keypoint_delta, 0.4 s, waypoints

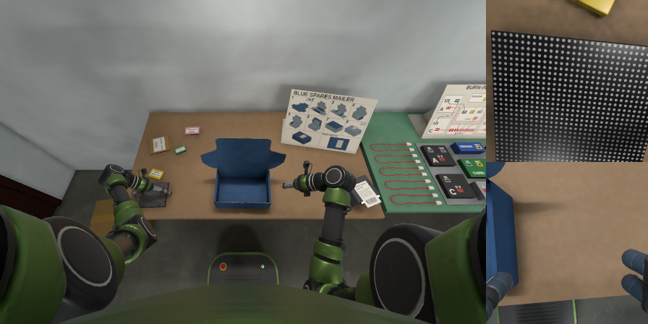R 231 773 323, 1 96 29, 100 -1 0, 92, tips 0 -55 145, 12 54 147, -12 54 147. L -451 935 353, -1 100 4, 100 1 4, 126, tips 0 86 139, 12 -85 140, -12 -85 140. Base. Head 0 60. Camera 1770, 0 87 50, 100 0 0

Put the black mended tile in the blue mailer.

R500500500495500500504500500t500500500i500500500m500500500 L500502500501500500501500500t500489507i500512507m500512507 B500500500
